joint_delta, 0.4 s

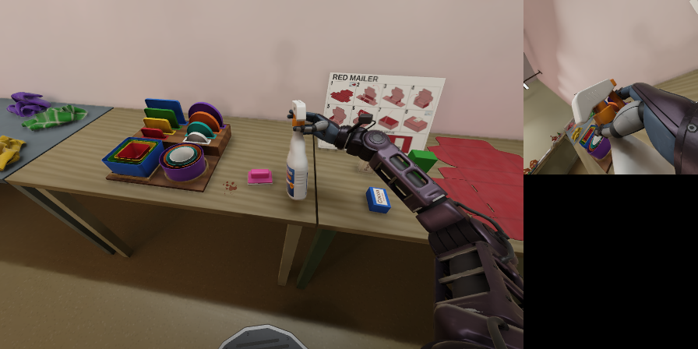R joints 49 52 -40 85 139 -35 18, 586 -154 243, -1 100 0, 100 1 4, 68, tips 16 17 107, 20 97 101, 3 98 104, -11 41 96, -19 37 84. Torso joints 573. Base. Head -6 45. Camera 133 -12 517, 70 -7 -71, -11 -99 0

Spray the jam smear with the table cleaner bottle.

R538566403627508466650485t498530492i498500500m500500500r503490494l504494495 T501 B500500500
